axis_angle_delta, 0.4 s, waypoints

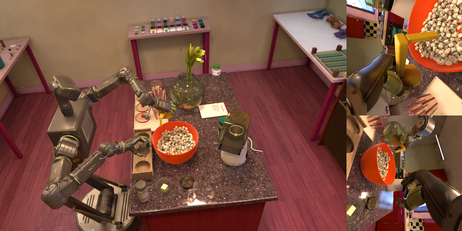R 472 -235 1198, 71 -7 -70, 34 91 25, 42, tips 15 19 124, 24 75 125, 6 76 125, -10 40 66, -21 39 59. L 570 136 1131, 3 55 -83, -99 16 7, 68, tips 16 -7 125, 21 -89 126, 4 -90 126, -13 -91 121, -28 -85 109. Base. Camera 671 -1178 2267, -3 75 -66, 100 -2 -7

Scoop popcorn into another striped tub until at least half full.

right position: 0.0 -0.1 0.0; rotation: 0.47 0.29 -0.83 0.1; gripper: 4.2; thumb: 0.0 -0.1 0.0; index: 0.0 0.0 0.0; ring: 0.0 0.0 0.0; little: 0.0 0.0 0.0
left position: -5.1 8.6 -0.2; rotation: -0.91 0.42 -0.06 1.7; gripper: 5.3; thumb: 0.0 -3.1 -0.4; index: 0.0 1.7 0.0; middle: 0.0 1.0 -0.1; ring: 0.1 0.4 0.0; little: 0.0 0.0 0.0
